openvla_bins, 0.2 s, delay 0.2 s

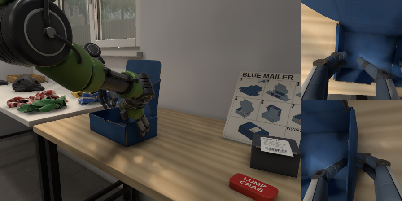R -47 116 814, 17 77 62, 78 28 -56, 14, tips 0 -16 143, 12 15 144, -12 14 144. L -181 23 943, 11 92 38, 72 19 -67, 22, tips 0 20 145, 12 -19 147, -12 -19 147. Base. Camera 330, 1 -98 -21

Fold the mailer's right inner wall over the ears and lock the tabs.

128 128 128 128 128 128 1 128 128 128 128 128 128 128 128 128 143 135 125 114 138 104 0 128 119 124 128 135 125 128 135 125 128 128 128
